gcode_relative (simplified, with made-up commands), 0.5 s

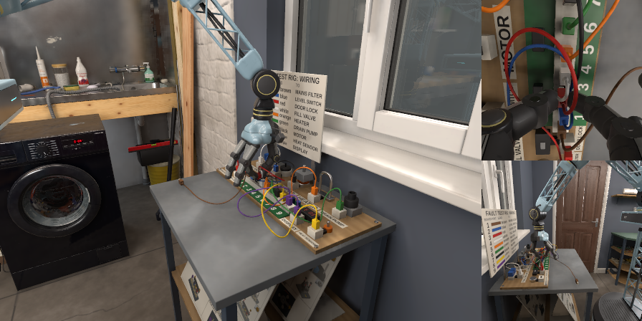R 777 47 70, -6 1 -100, -100 -4 6, 6, tips 0 -15 175, 30 95 176, 0 14 178, -30 95 176. Base. Camera 354 -707 447, 40 84 -36, 90 -44 -2

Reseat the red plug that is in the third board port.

G91 G1 X-8.1 Y9.8 Z-0.2 A0.0 B0.0 C0.0 S0.0
